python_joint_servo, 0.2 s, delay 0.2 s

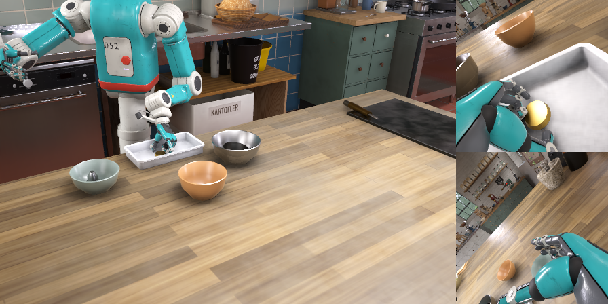R joints 52 37 -26 85 -78 59 -119, 424 -78 292, -14 99 -2, 92 12 -36, 63, tips 10 -8 81, 14 69 82, 3 70 83, -8 70 80, -19 69 68. L joints -16 13 -6 118 -20 -66 85, 291 198 4, 38 -22 -90, -49 -87 0, 29, tips 11 -4 72, 10 -57 73, 4 -29 49, -7 -26 44, -14 -25 39. Torso joints 479. Camera 1393 598 591, -88 -16 -44, -19 98 2
right.servo_j([0.916, 0.644, -0.461, 1.478, -1.364, 1.027, -2.073])
right.gripper.move(0.063)
right.move_thumb(0.010, -0.008, 0.081)
right.move_index(0.014, 0.069, 0.082)
right.move_middle(0.003, 0.070, 0.083)
right.move_ring(-0.008, 0.070, 0.080)
right.move_little(-0.019, 0.069, 0.068)
left.servo_j([-0.271, 0.231, -0.097, 2.057, -0.340, -1.147, 1.487])
left.gripper.move(0.029)
left.move_thumb(0.011, -0.004, 0.072)
left.move_index(0.010, -0.057, 0.073)
left.move_middle(0.004, -0.029, 0.049)
left.move_ring(-0.007, -0.026, 0.044)
left.move_little(-0.014, -0.025, 0.039)
torso.move(0.479)

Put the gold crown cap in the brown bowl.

right.servo_j([0.915, 0.644, -0.461, 1.480, -1.365, 1.026, -2.071])
left.servo_j([-0.271, 0.230, -0.098, 2.054, -0.344, -1.145, 1.487])
left.gripper.move(0.018)
left.move_thumb(0.010, -0.010, 0.072)
left.move_index(0.010, -0.049, 0.073)
left.move_middle(0.004, -0.030, 0.049)
left.move_little(-0.014, -0.026, 0.039)
